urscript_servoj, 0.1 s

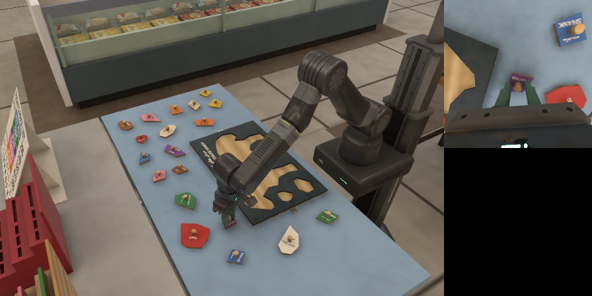R joints -9 56 69 0 56 72, 660 32 25, 0 -1 -100, 89 46 -1, 28. Torso joints 430. Base. Camera 1024 684 945, -36 -68 -64, -88 47 -1
servoj([-0.1639, 0.9722, 1.1997, -0.0074, 0.9732, 1.2644])
rq_move(189)
set_torso([0.430])
set_base([0.000, 0.000, 0.0000])

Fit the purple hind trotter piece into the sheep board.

servoj([-0.1621, 0.9726, 1.1979, -0.0023, 0.9747, 1.2596])
set_base([0.000, 0.000, -0.0003])
